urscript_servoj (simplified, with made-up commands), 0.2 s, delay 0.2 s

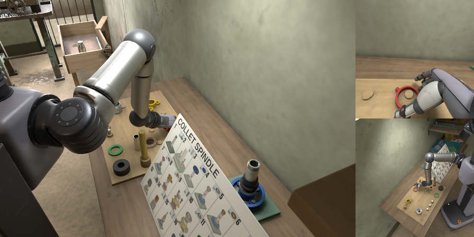R joints 112 12 6 111 37 59 46, 517 -244 42, 66 10 -74, 16 -99 0, 53, tips 13 -5 104, 13 83 105, 6 37 63, -8 34 55. Torso joints 844. Base. Camera -295 -461 730, 76 17 -62, 21 -98 -1
servoj([1.9501, 0.2048, 0.1074, 1.9332, 0.6370, 1.0242, 0.7948])
rq_move(88)
set_thumb([0.013, -0.005, 0.104])
set_index([0.013, 0.083, 0.105])
set_middle([0.006, 0.037, 0.063])
set_ring([-0.008, 0.034, 0.055])
set_torso([0.844])
set_base([0.000, 0.000, 0.0000])

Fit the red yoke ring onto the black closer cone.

servoj([1.8824, 0.2016, 0.1125, 1.8807, 0.6209, 1.0327, 0.8094])
rq_move(89)
set_thumb([0.012, -0.005, 0.104])
set_index([0.012, 0.083, 0.105])
set_middle([0.006, 0.037, 0.062])
set_base([0.000, 0.000, 0.0002])
